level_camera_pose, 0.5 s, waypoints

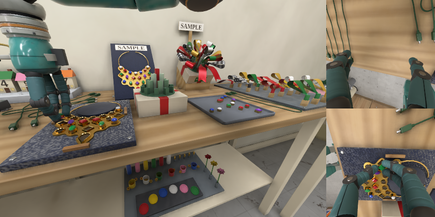R -244 110 243, -1 100 -1, -38 0 93, 7, tips 0 -13 145, 12 11 147, -12 10 146. L -448 59 176, -25 97 -7, 92 26 29, 126, tips 0 75 146, 12 -74 147, -12 -74 147. Base. Head -16 23. Camera 1010, 0 38 92, 100 0 0
R439528311499600499462500593007t500500500i500500500m500500500 L388515294475597493592526529126t500500500i500500500m500500500 B500500500 E500500

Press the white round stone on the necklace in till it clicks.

R439530311499600499462500593004t500502499i500498499m500499500
